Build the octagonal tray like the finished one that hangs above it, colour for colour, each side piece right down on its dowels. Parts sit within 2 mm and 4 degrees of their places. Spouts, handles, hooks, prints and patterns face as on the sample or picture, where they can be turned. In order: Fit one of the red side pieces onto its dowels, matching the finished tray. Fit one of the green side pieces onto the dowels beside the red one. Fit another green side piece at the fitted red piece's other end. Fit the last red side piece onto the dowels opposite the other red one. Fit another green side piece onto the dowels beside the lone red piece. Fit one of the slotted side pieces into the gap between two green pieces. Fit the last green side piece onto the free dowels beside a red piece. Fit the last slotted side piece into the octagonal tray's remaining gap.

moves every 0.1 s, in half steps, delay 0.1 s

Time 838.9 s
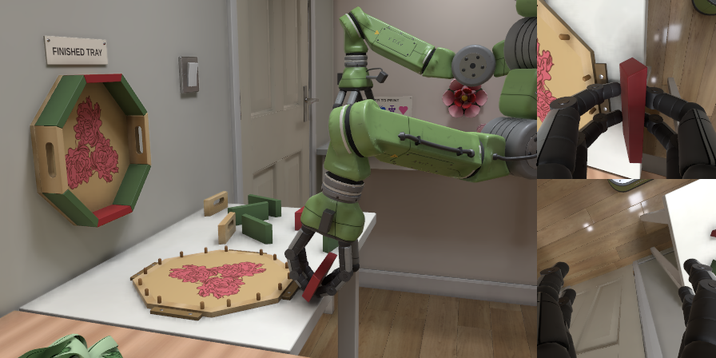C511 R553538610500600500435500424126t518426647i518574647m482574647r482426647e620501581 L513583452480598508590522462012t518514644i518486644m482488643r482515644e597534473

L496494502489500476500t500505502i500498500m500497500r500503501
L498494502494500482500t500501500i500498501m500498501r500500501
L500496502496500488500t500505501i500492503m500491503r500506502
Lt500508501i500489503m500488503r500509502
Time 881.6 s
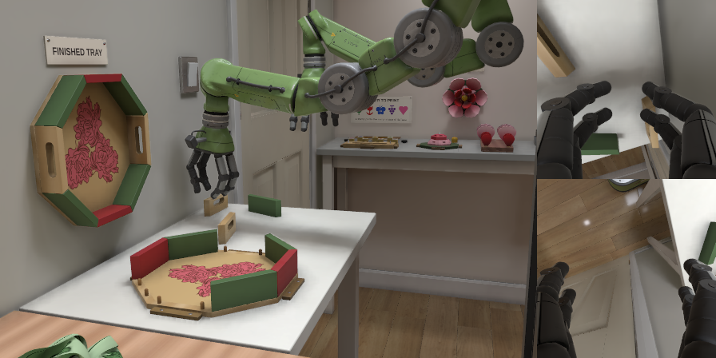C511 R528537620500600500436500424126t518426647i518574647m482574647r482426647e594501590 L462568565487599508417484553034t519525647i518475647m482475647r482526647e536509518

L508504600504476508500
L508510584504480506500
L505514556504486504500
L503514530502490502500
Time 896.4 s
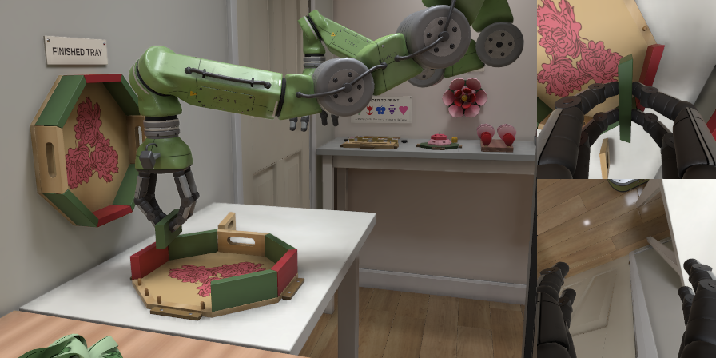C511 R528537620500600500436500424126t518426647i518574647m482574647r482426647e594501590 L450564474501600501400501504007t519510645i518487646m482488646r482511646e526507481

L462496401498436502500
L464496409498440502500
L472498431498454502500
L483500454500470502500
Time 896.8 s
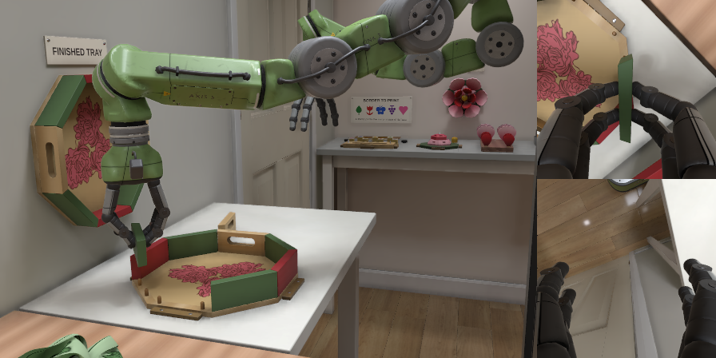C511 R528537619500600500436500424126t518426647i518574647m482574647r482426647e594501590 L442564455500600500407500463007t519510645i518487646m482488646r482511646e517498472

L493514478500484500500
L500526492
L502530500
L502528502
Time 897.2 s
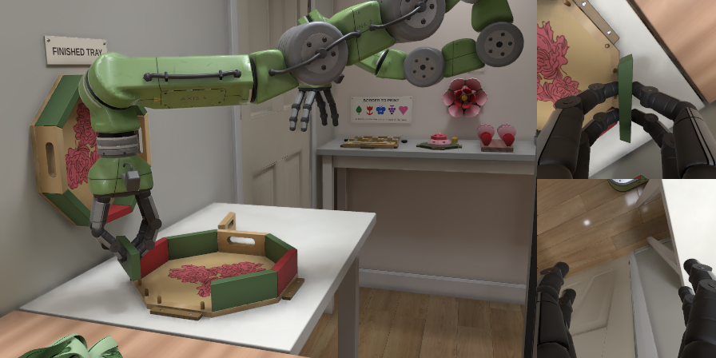C511 R528537619500600500436500424126t518426647i518574647m482574647r482426647e594501590 L441569451501600500410501456007t519510645i518487646m482488646r482511646e514495470

L502516504
L504506502
hold
hold
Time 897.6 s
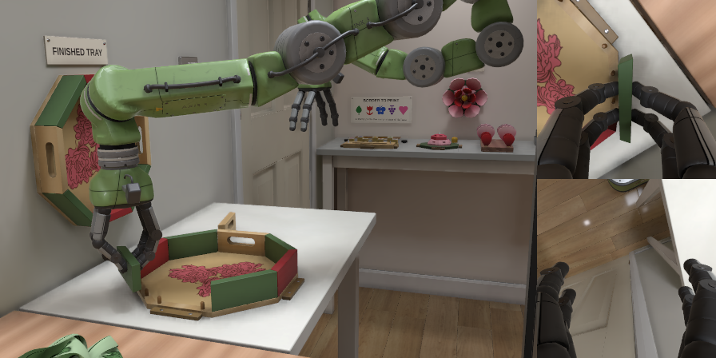C511 R528537619500600500436500424126t518426647i518574647m482574647r482426647e594501590 L440572451501600500410501456007t519510645i518487646m482488646r482511646e514494470

hold
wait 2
L506496506
hold
L506496504
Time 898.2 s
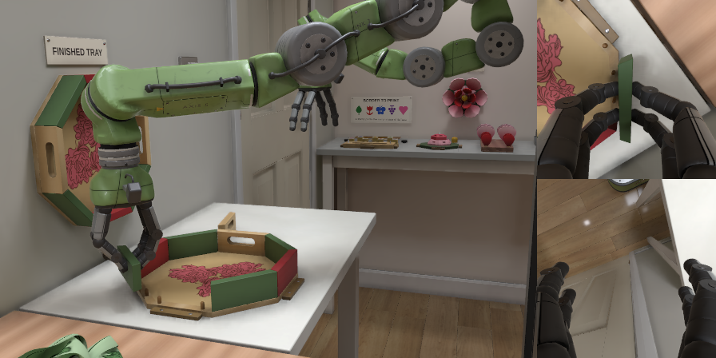C511 R528537619500600500436500424126t518426647i518574647m482574647r482426647e594501590 L441572452501600500410501457007t519510645i518487646m482488646r482511646e515495470

hold
hold
L508498502t499469479i500546464m500547463r500456467
L512502506500502500500
L516504508
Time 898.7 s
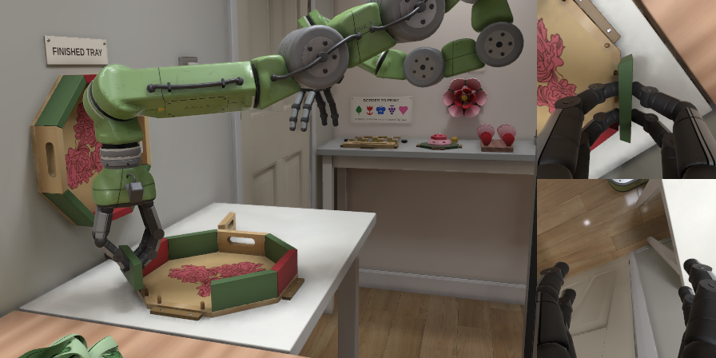C511 R528537619500600500436500424126t518426647i518574647m482574647r482426647e594501590 L442572452501600500410501457007t518510645i518487646m482488646r482511646e516497470

L516504508500502500500
L518504508
L514504506502502498500
L510508504
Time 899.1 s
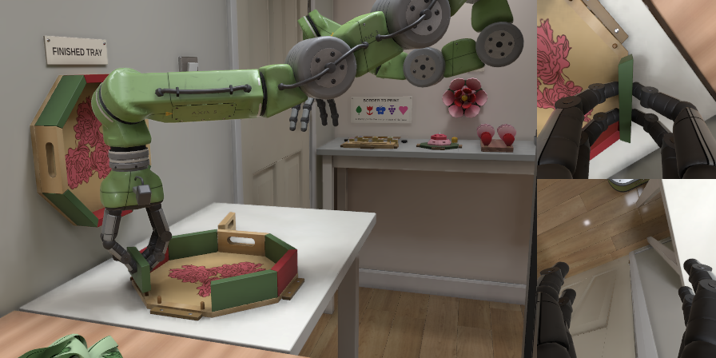C511 R528537619500600500436500424126t518426647i518574647m482574647r482426647e594501590 L445574454501600501409502458007t518510645i518487646m482488646r482511646e519500471

L504506502
L504512502
L502516502
L504524502
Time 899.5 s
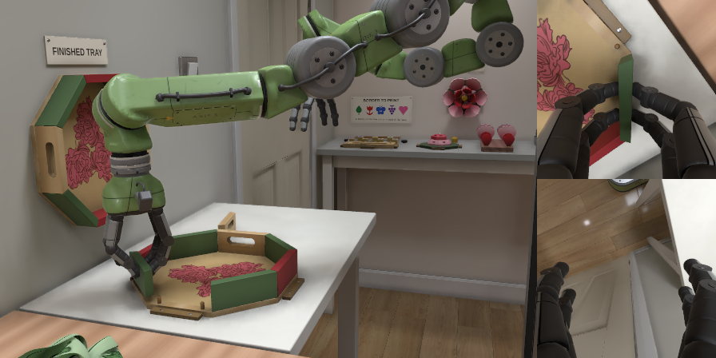C511 R528537619500600500436500424126t518426647i518574647m482574647r482426647e594501590 L445576454502600501409502458007t518510645i518487645m482488646r482511646e518500471

L506530502
L506528502
L504522500500500500500
L506518500t500468479i500545467m500546465r500455466
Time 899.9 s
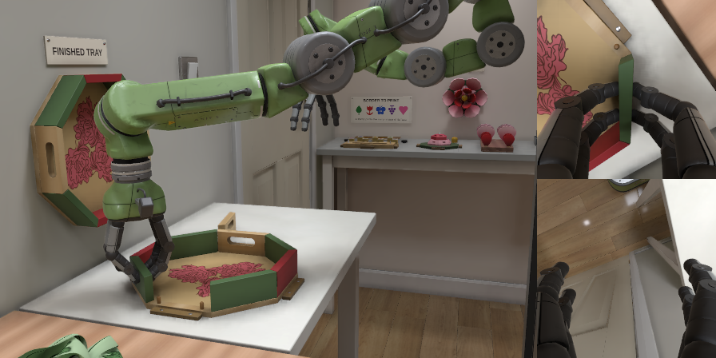C511 R528537620500600500436500424126t518426647i518574647m482574647r482426647e594501590 L445578454501600501409501458007t518510645i518487645m482488646r482511645e517499471

hold
hold
L506514500t500475485i500537477m500538476r500464476
L504508500t500491496i500514494m500515494r500486494
L504504500t500501500i500500501m500500501r500500501
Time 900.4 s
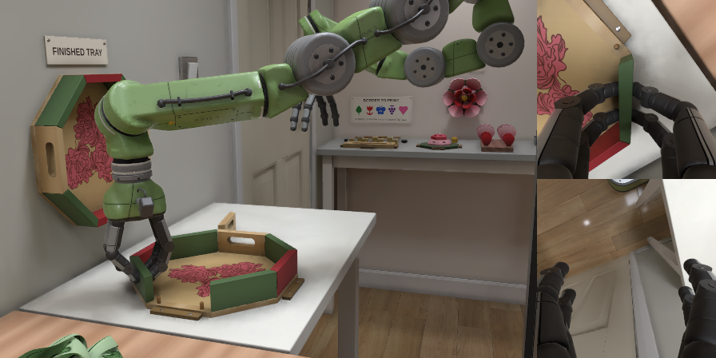C511 R528537620500600500436500424126t518426647i518574647m482574647r482426647e594501590 L445578454501600501409501458007t518510645i518487645m482488646r482511646e517499471

L504502500t500501500i500499500m500499500r500501500
L504500500t500502500i500499500m500499500r500501500
L504498500i500499499m500499499r500502499
L504490500t500506500i500496500m500495500r500506500
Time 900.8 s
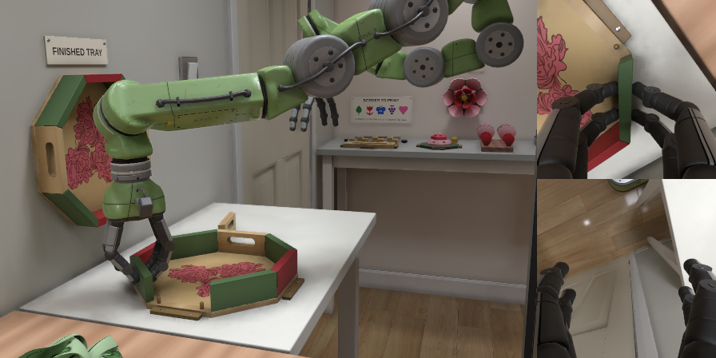C511 R528537619500600500436500424126t518426647i518574647m482574647r482426647e594501590 L444578454501600501409502458013t518513646i518484646m482485647r482513646e518500471

L504480502t500509500i500491500m500491499r500511500
L504462502t500508501m500492500r500509501
L506450508500502500500t500505501i500496500m500496500
L511456522500504500500
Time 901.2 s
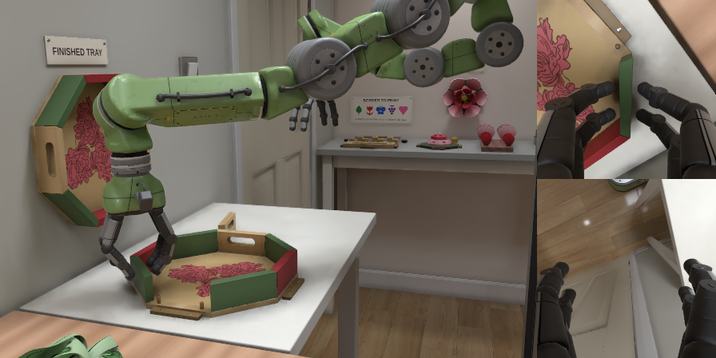C511 R528537619500600500436500424126t518426647i518574647m482574647r482426647e594501590 L445572454501600501409501458029t518522646i518477646m482477646r482523646e519501472

L519472544500510500500
L530486569500516500500t500501500
L536494591500520500500
L542498605500522498500
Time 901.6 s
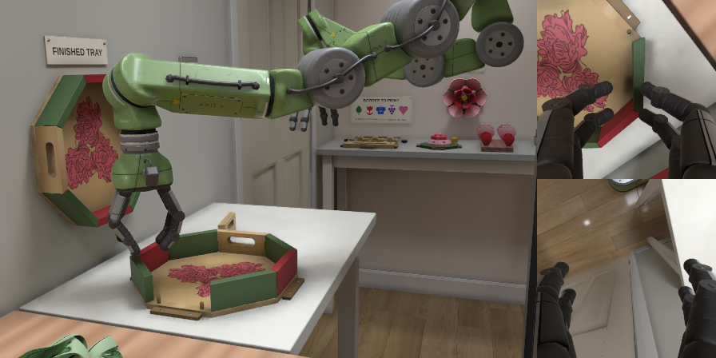C511 R528537619500600500436500424126t518426647i518574647m482574647r482426647e594501590 L449567464501600501406501466031t518523647i518476646m482477646r482523647e526507478

L545498609500524500500
L545500611500524500500
L545500611500524500500
L543498609500526500500
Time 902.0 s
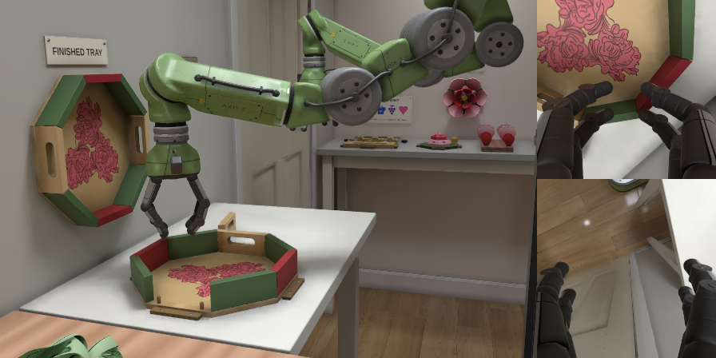C511 R528537620500600500436500424126t518426647i518574647m482574647r482426647e594501590 L457567487500600500402500483031t518523647i518476646m482477646r482523647e535514488

L543500609500526500500
L543500609500524500500
L543500609502524500500
L542500603502524498500
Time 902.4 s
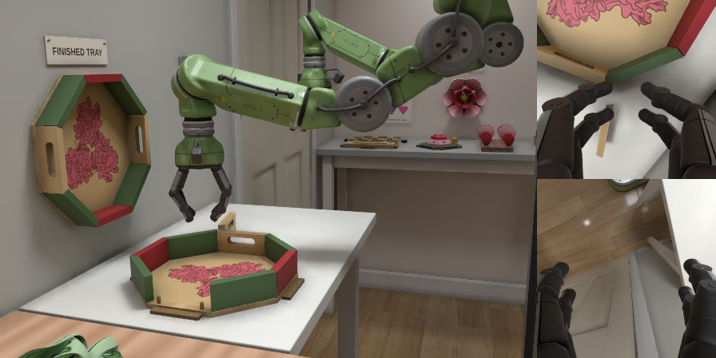C511 R528537620500600500436500424126t518426647i518574647m482574647r482426647e594501590 L467567513500600499400500503031t518523647i518476646m482477646r482523647e542517497

L538504595502522500500
L530512573502516500500
L521520548500510500500
L511514524500506500500
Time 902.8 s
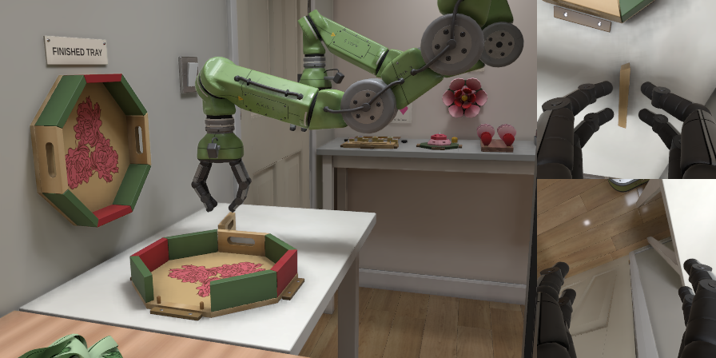C511 R528537620500600500436500424126t518426647i518574647m482574647r482426647e594501590 L473569528500600500401500515031t518523647i518476646m482477646r482523647e545518502

L506508508
L502500500502500500500
hold
hold
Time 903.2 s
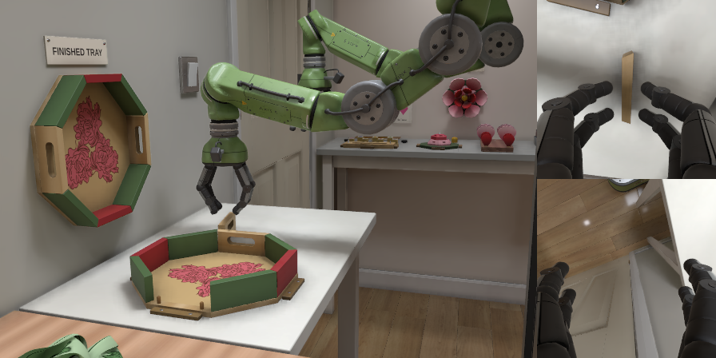C511 R528537620500600500436500424126t518426647i518574647m482574647r482426647e594501590 L473571530500600500401500516031t518523647i518476646m482477646r482523647e545518502

hold
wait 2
L500500496
hold
L500500498
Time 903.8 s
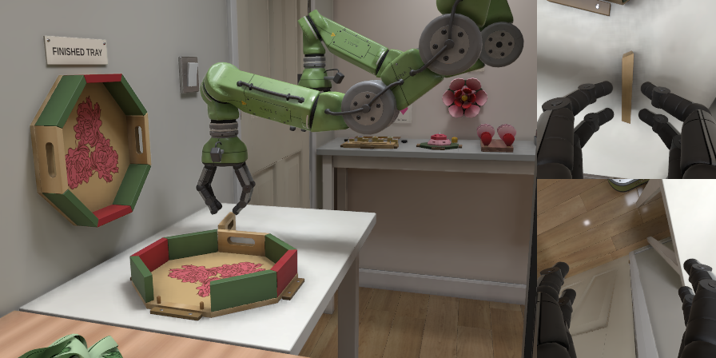C511 R528537620500600500436500424126t518426647i518574647m482574647r482426647e594501590 L473571530500600500401500516031t518523647i518476646m482477646r482523647e545518502

hold
hold
L504504500t500497500i500502500m500502500r500497500
L504512500t500495500i500504500m500504500r500495500
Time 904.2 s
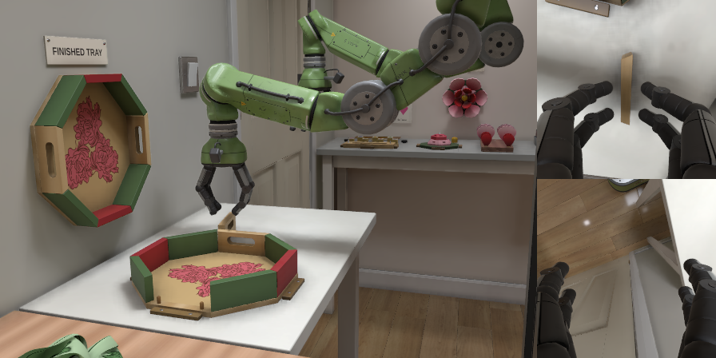C511 R528537620500600500436500424126t518426647i518574647m482574647r482426647e594501590 L473571530500600500401500516030t518523647i518477646m482477646r482523647e545518502

L504526500t500495500m500504500r500495500
L502538500t500495500i500504501m500504500r500495500
L502544500t500495500i500504501m500504500r500495500
L502544500t500495500i500504500m500504500r500495500
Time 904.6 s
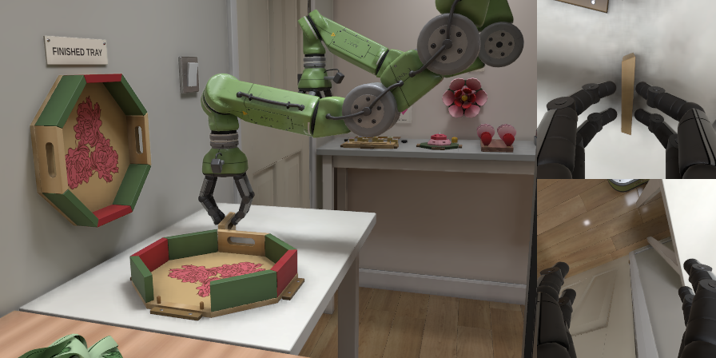C511 R528537620500600500436500424126t518426647i518574647m482574647r482426647e594501590 L473579530500600500401500516019t518516647i518481647m482482646r482517647e545520502

L502534498t500495500i500506500m500504500r500495500
L502518498t500495500i500506500m500504500r500495500
Lt500495500i500505500m500504500r500495500
Lt500494497i500510496m500509497r500491496
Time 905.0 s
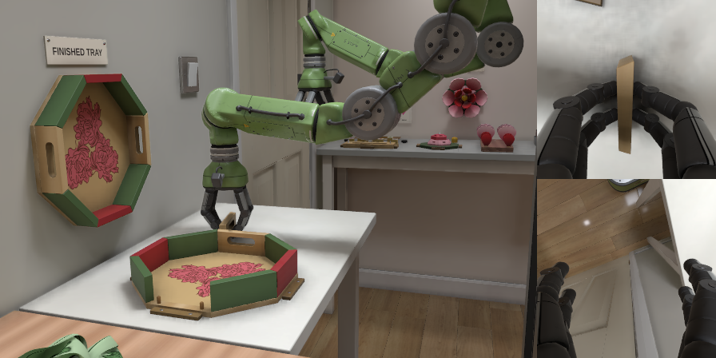C511 R528537620500600500436500424126t518426647i518574647m482574647r482426647e594501590 L473583530500600500401500516011t518512647i518485648m482485647r482512647e545521502

L502496500t500481489i500529484m500528485r500472484
L502484498t500470480i500543469m500542471r500458469
L500460492500496500500t500467478i500546465m500545466r500456465
L499442478500492500500r500457466
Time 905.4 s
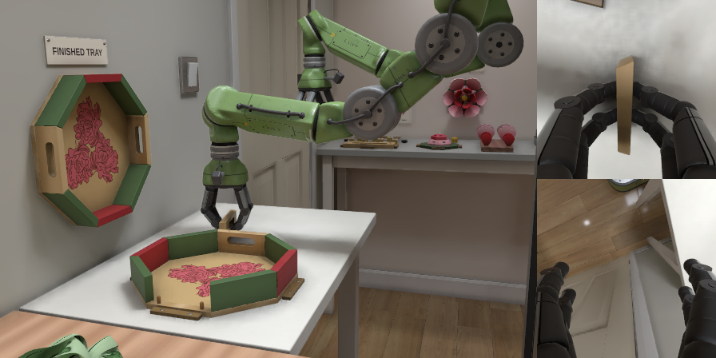C511 R528537620500600500436500424126t518426647i518574647m482574647r482426647e594501590 L473580529500600500401500515007t518510645i518487646m482487645r482510645e546520502

L497436454500482500500r500457467
L492440428500470500500m500544467
L490460404500460500500t500469479
L487480388500454498500
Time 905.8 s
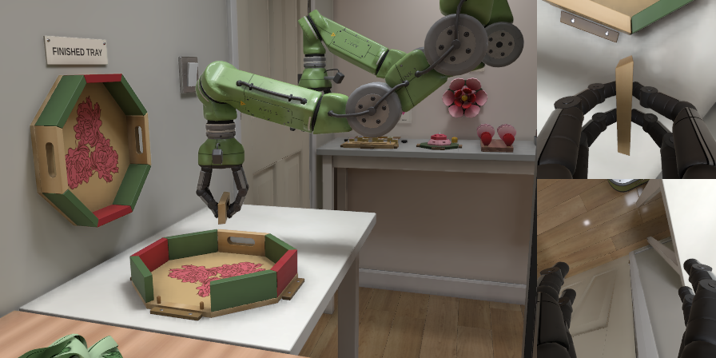C511 R528537620500600500436500424126t518426647i518574647m482574647r482426647e594501590 L472569516499600500400499496007t518509645i518487646m482487645r482510645e546519497

L485492382500452498500
L485496382498452500500
L485498384498452500500
L485498382498450500500
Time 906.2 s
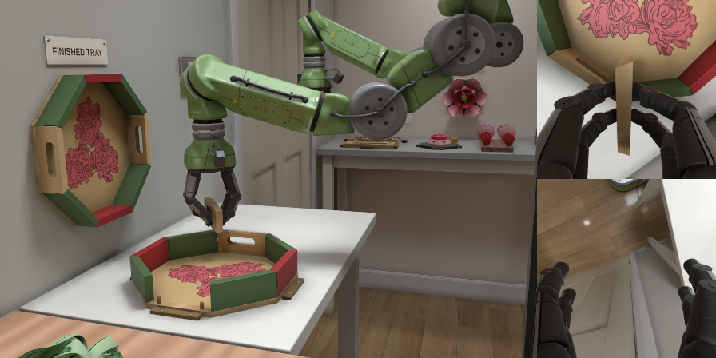C511 R528537620500600500436500424126t518426647i518574647m482574647r482426647e594501590 L468568491500600500407500462007t518509645i518487646m482487645r482510645e544519488

L485498384500450500500
L487498384498452500500
L487498382498452500500
L485498384498452500500
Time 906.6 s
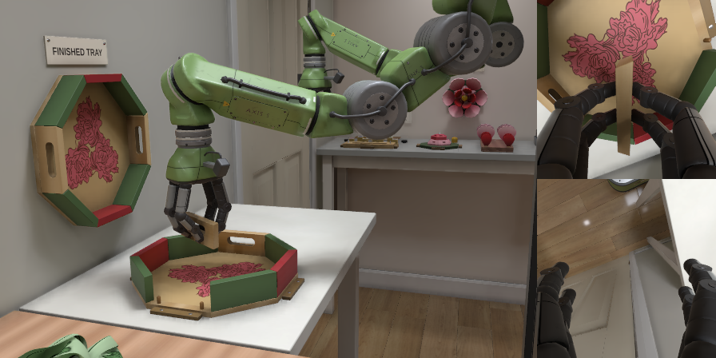C511 R528537620500600500436500424126t518426647i518574647m482574647r482426647e594501590 L465568467500600500427500432007t518509645i518487646m482487645r482510645e540517479

L485498386498452500500
L487498386498452502500
L490498396498456502500
L490498408498462500500
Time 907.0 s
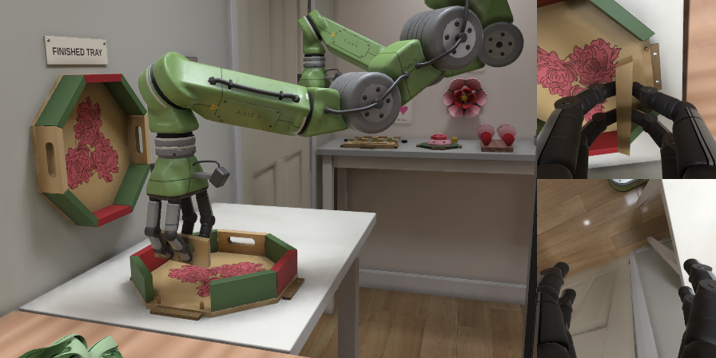C511 R528537619500600500436500424126t518426647i518574647m482574647r482426647e594501590 L462568443500600500454500411007t518509645i518487646m482487645r482510645e534513469

L495506436500474500500
L497518462500484502500
L502530486498492502500
L502532498
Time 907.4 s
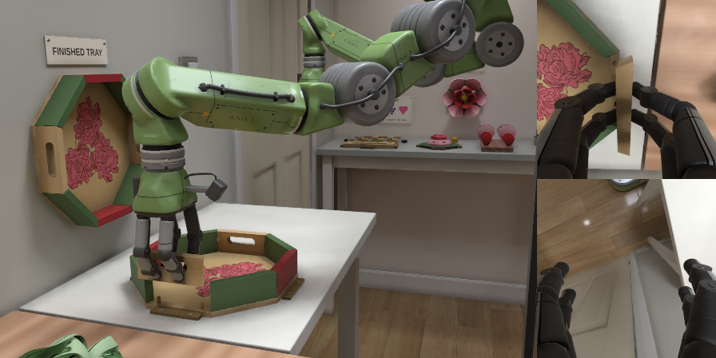C511 R528537619500600500436500424126t518426647i518574647m482574647r482426647e594501590 L461572434500600500467501406007t518509645i518487646m482487645r482510645e531510464

L502524502
L502512502
hold
hold
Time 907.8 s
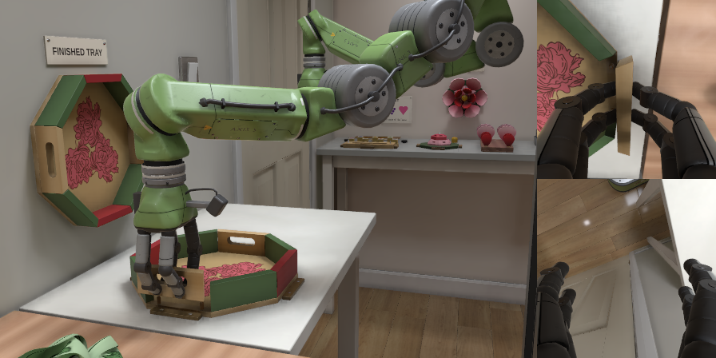C511 R528537619500600500436500424126t518426647i518574647m482574647r482426647e594501590 L461576434500600500467500406007t518509645i518487646m482487645r482510645e532511464

Li500546465r500458468
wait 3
L502496502
L504496504
hold
hold
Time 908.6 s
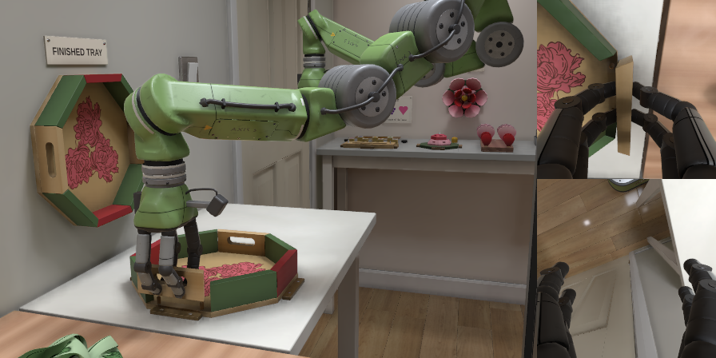C511 R528537619500600500436500424126t518426647i518574647m482574647r482426647e594501590 L461576434500600500467500406007t518509645i518487646m482487645r482510645e532511465

hold
L502500506
L504502510502502498500
L506506514
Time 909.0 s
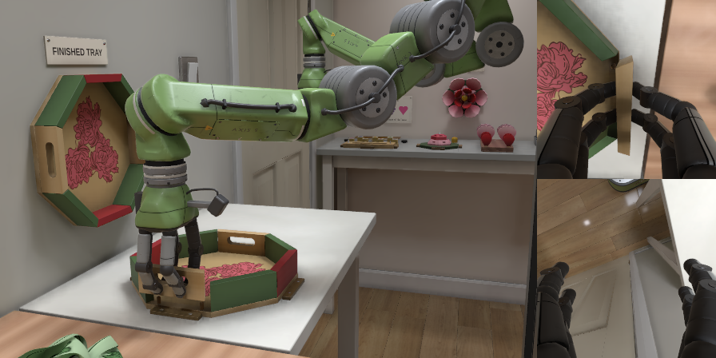C511 R528537619500600500436500424126t518426647i518574647m482574647r482426647e594501590 L461576435501600501466501406007t518509645i518487646m482487645r482510645e532511465

L506506514
L508508514502500500500
L506506512
L506506508502500500500
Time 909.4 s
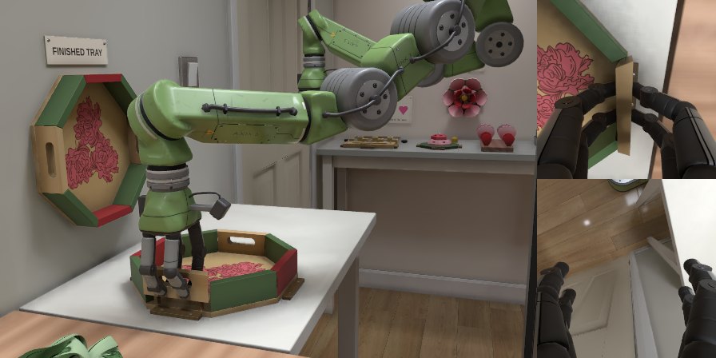C511 R528537619500600500436500424126t518426647i518574647m482574647r482426647e594501590 L462578438501600501466502406007t518509645i518487646m482487645r482510645e533513466

L504508504
L502512502
L502518502
L502524500
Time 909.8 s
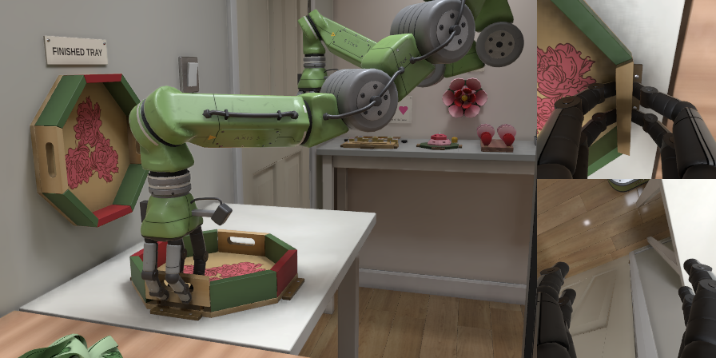C511 R528537619500600500436500424126t518426647i518574647m482574647r482426647e594501590 L462581438501600502466502406007t518509645i518487646m482487645r482510645e533513466

L502526500
L502520500
Li500546466r500457467
hold
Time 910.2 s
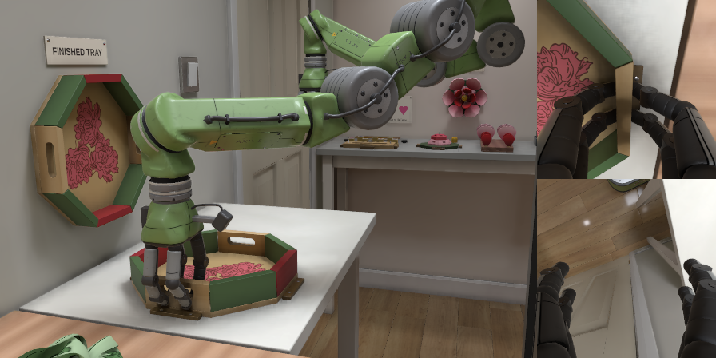C511 R528537620500600500436500424126t518426647i518574647m482574647r482426647e594501590 L462582438501600502466502406007t519509645i518487646m482487645r482510645e532512466

hold
L504514500t500483491i500527487m500526487r500475487
L504508500t500501500i500501500m500501500r500499500
L502504500i500499500m500499500r500501500
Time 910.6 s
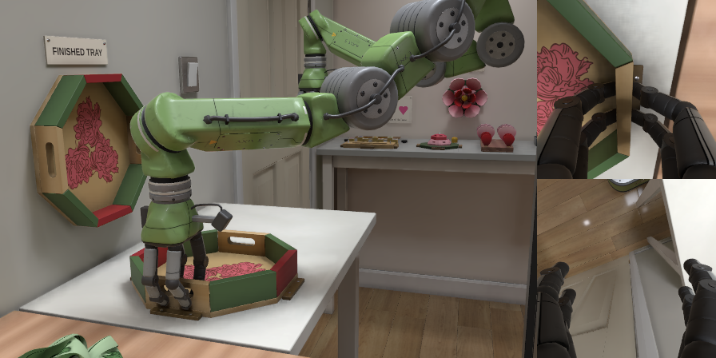C511 R528537620500600500436500424126t518426647i518574647m482574647r482426647e594501590 L462582438501600502466502406009t519510645i518486646m482486646r482511645e532512466

L502502500t500501500i500499500m500499500r500501500
L502500500t500501500i500499500m500499500r500501500
L504496500t500502500i500499500m500499500r500502500
L504488500t500511500i500492500m500492500r500511500
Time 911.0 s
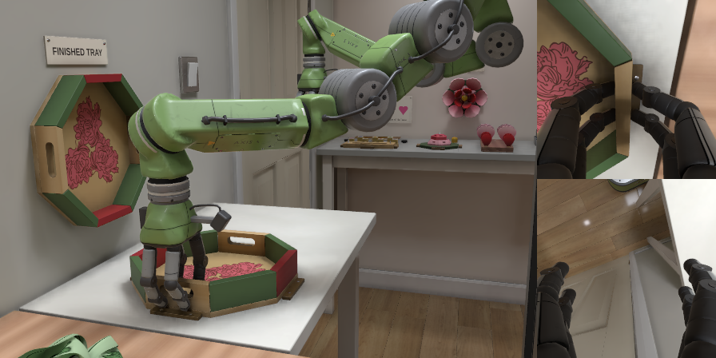C511 R528537619500600500436500424126t518426647i518574647m482574647r482426647e594501590 L462582438501600502466502406013t519512645i518483647m482483646r482513646e532513466

L504478502t500516501i500485500m500484500r500516501
L502458502t500517501i500485500m500484500r500518501
L502438502t500511501m500490501
L502416502i500496500m500496500
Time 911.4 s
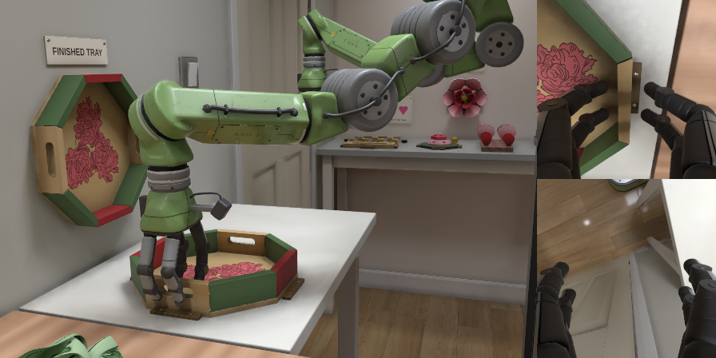C511 R528537619500600500436500424126t518426647i518574647m482574647r482426647e594501590 L462574438501600502466502406047t519531646i518468647m482468646r482530647e533512466

L506408504
L516410506
L528424511
L544448517
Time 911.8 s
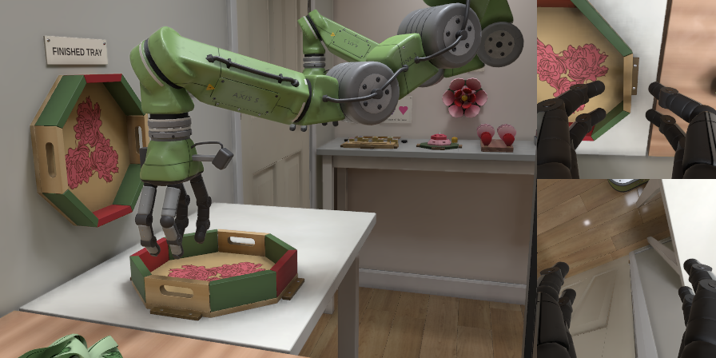C511 R528537619500600500436500424126t518426647i518574647m482574647r482426647e594501590 L464557439500600502466502406049t519532647i518467647m482467646r482533647e534510467

L552470521
L548488519
L538496515
L522500509
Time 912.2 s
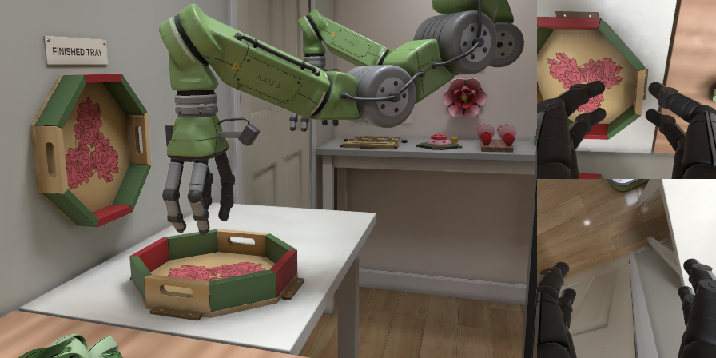C511 R528537619500600500436500424126t518426647i518574647m482574647r482426647e594501590 L474553443500600502466502406049t519532647i518467647m482467646r482533647e542512470

L510500504
hold
hold
hold
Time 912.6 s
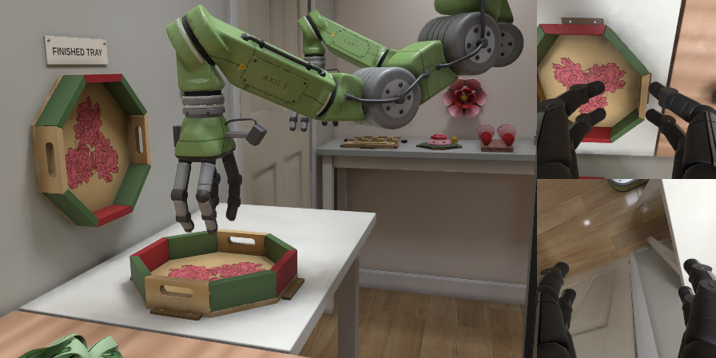C511 R528537619500600500436500424126t518426647i518574647m482574647r482426647e594501590 L475553443501600502466502406049t519532647i518467647m482467646r482533647e542512470

hold
hold
hold
hold
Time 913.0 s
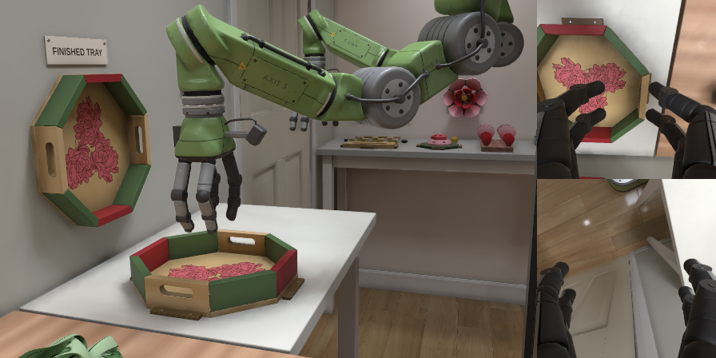C511 R528537619500600500436500424126t518426647i518574647m482574647r482426647e594501590 L475553443501600502466502406049t519532647i518467647m482467646r482533647e542512470

L502498502
hold
hold
hold
